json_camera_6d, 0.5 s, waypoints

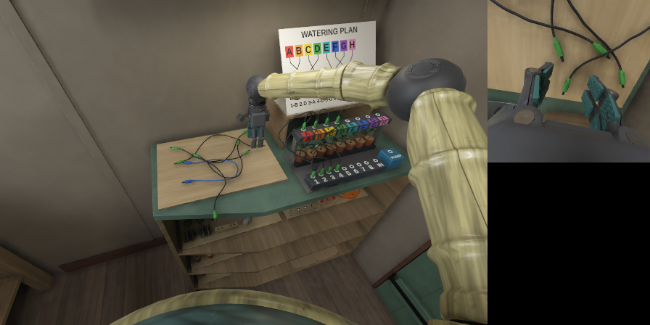R 49 -100 935, -1 72 69, -17 -68 71, 63. Base. Camera 1519, 0 -72 -70
{"arm": {"position": [0.049, -0.100, 0.935], "rotation": [-0.985, 0.114, -0.131, -0.173, -0.682, 0.711], "gripper": 0.063}, "base": [0.000, 0.000, 0.000]}

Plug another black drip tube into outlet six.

{"arm": {"position": [0.051, -0.089, 0.952], "rotation": [-0.995, 0.070, -0.075, -0.103, -0.691, 0.716], "gripper": 0.022}, "base": [0.000, 0.000, 0.000]}
